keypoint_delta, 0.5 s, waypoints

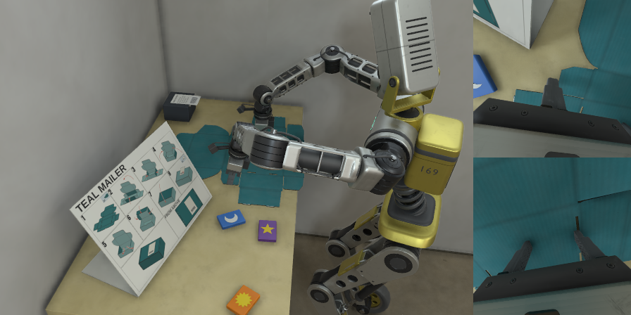R 96 945 1306, 0 100 0, 13 0 99, 84. L -20 925 1057, -20 98 3, 13 0 99, 0. Base. Camera 960, 0 62 79, 100 0 0

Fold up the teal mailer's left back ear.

R499517500501500495502500504 L500523511499499499499499499
